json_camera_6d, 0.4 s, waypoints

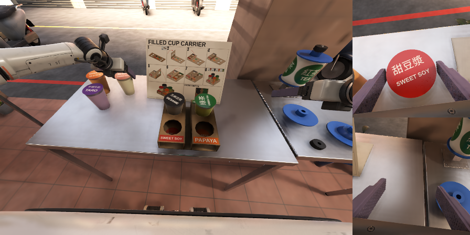R 423 -82 431, 10 -14 98, 99 11 -9, 101. L -289 -228 649, 1 -2 100, 100 2 -1, 100. Base. Camera 1265, 0 -64 -77
{"right": {"position": [0.423, -0.082, 0.431], "rotation": [0.092, -0.984, -0.152, 0.990, 0.107, -0.089], "gripper": 0.101}, "left": {"position": [-0.289, -0.228, 0.649], "rotation": [0.019, -1.000, -0.024, 1.000, 0.019, -0.009], "gripper": 0.100}, "base": [0.000, 0.000, 0.000]}

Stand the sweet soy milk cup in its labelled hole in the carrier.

{"right": {"position": [0.423, -0.082, 0.430], "rotation": [0.096, -0.983, -0.154, 0.990, 0.110, -0.083], "gripper": 0.101}, "left": {"position": [-0.289, -0.228, 0.654], "rotation": [0.019, -0.999, -0.029, 1.000, 0.019, -0.014], "gripper": 0.096}, "base": [-0.001, 0.000, 0.000]}
